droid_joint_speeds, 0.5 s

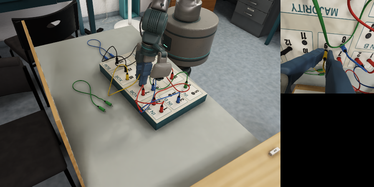R joints -46 42 90 -8 39 48, 497 449 830, 17 5 -98, -6 100 4, 11. Torso joints 95. Base. Camera 759 1055 1402, -28 -66 -70, -93 36 3

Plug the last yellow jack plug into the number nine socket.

[0.00, 0.03, 0.00, -0.01, -0.02, 0.01, 1.00, -0.001, 0.000, 0.000, 0.000]
